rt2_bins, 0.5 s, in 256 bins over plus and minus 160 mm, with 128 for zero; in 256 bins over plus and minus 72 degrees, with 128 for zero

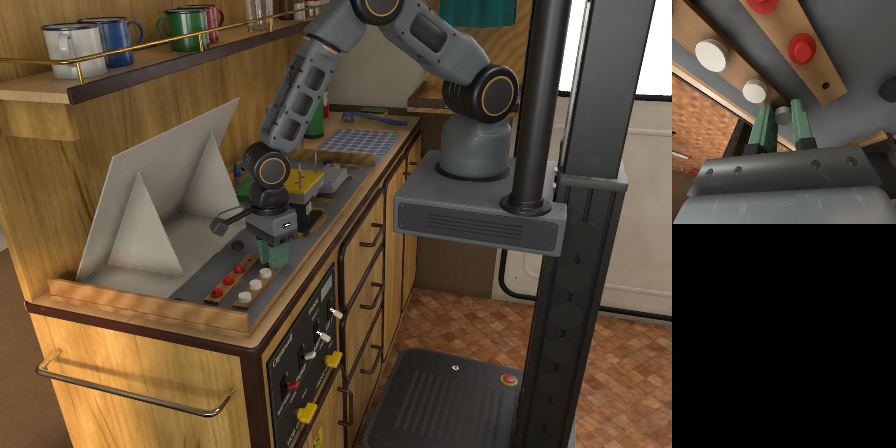R 375 328 834, 0 0 -100, 89 -45 0, 21. Base. Camera -80 1121 1341, 34 -83 -44, -93 -37 -2

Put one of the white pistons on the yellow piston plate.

0 139 94 174 128 128 101 209 128 128 128
